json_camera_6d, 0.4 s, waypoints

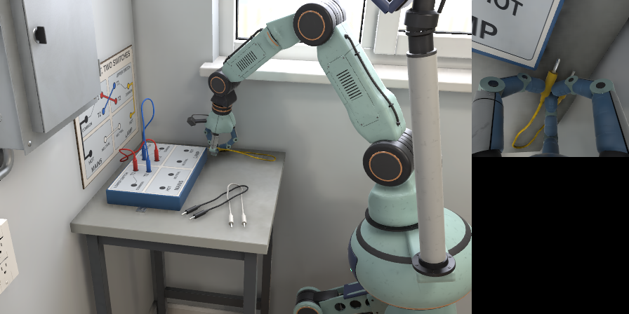R -59 -22 1562, -11 79 61, 27 -56 78, 9, tips 0 -16 132, 8 6 131, -10 7 131. Base. Camera 1465, 1 -90 -43
{"arm": {"position": [-0.059, -0.022, 1.562], "rotation": [-0.957, -0.246, 0.151, 0.268, -0.565, 0.781], "gripper": 0.009, "thumb": [0.000, -0.016, 0.132], "index": [0.008, 0.006, 0.131], "middle": [-0.010, 0.007, 0.131]}, "base": [0.000, 0.000, 0.000]}

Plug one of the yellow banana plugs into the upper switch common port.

{"arm": {"position": [-0.050, -0.063, 1.509], "rotation": [-0.983, -0.181, -0.023, 0.097, -0.628, 0.772], "gripper": 0.000, "thumb": [0.000, -0.009, 0.127], "index": [0.008, 0.000, 0.129], "middle": [-0.008, 0.001, 0.128]}, "base": [0.000, 0.000, 0.000]}
